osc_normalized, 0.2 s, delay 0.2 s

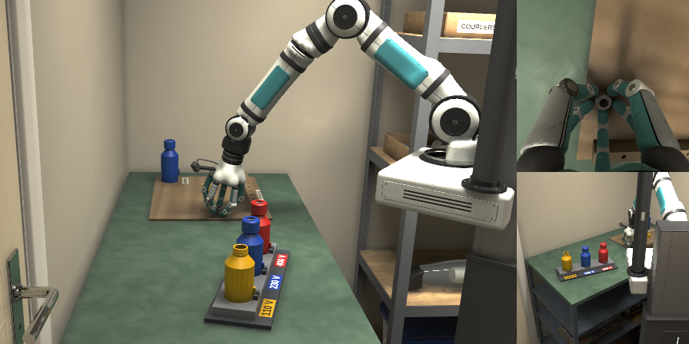R 652 147 30, 23 4 -97, -4 -100 -5, 33, tips 0 -25 146, 23 -8 146, 15 20 146, -14 20 146, -22 -7 146. Base. Camera -265 1391 581, 51 -81 -27, -84 -55 4

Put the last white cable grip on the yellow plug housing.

[0.002, 0.001, 0.002, -0.015, 0.132, -0.001, 0.48, 0.000, 0.000, 0.000, -0.006, 0.000, 0.005, 0.000, 0.000, 0.000, 0.000, 0.000, 0.000, 0.000, 0.000, 0.000, 0.000, 0.000, 0.000]
